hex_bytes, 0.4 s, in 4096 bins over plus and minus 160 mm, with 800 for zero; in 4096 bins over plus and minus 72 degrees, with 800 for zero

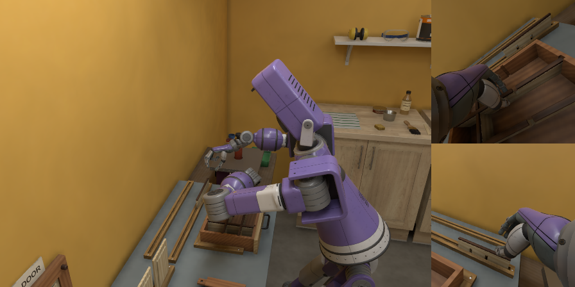R -26 857 1560, -38 84 -38, -93 -34 16, 28, tips 15 25 124, 24 68 125, 6 68 125, -10 40 66. L 50 953 1305, 7 100 -1, 97 -7 -24, 11, tips 16 -34 125, 23 -60 124, 4 -61 124, -10 -40 66. Base. Camera 1005, -1 42 91, 100 1 0

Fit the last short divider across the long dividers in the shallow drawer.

8AE9EFA9D95B5A9864B618008008008008008008008008008008008007658225247A7809820B347F382B7F88037CD8138137D4808800800800800800800
